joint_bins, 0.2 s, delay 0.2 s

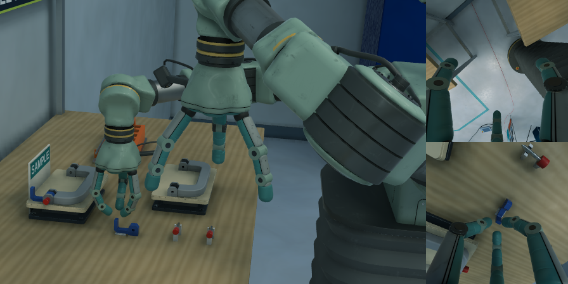R joints 85 24 -89 66 -127 106 98, 615 -174 56, 0 0 -100, -1 100 0, 21, tips 0 -19 147, 16 9 146, -16 9 146. L joints 128 58 -95 113 -111 136 -82, 380 302 326, 0 0 -100, 0 -100 0, 142, tips 0 82 147, 71 -41 147, -71 -41 147. Torso joints 364. Base. Camera 305 1169 647, 8 -95 -30, -99 -11 6

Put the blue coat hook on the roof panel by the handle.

125 127 128 126 127 125 129 21 128 129 128 127 128 128 129 128 128 128 128 128 128 128 128 128 255 128 128 128 128 128 128 128 128 128 128 128 128 128
